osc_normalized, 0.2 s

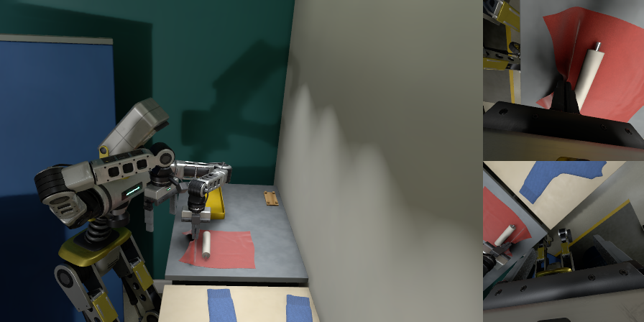R 363 -176 301, 0 0 -100, 0 -100 0, 110. L 309 133 54, 0 0 -100, 89 46 0, 2. Base. Camera 982 -1072 930, -36 86 -37, 91 41 8

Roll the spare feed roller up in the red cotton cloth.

[0.000, 0.000, 0.000, 0.000, 0.000, 0.000, -1.00, 0.165, 0.088, 0.006, 0.000, 0.000, 0.000, 1.00, 0.000, 0.000, 0.000]
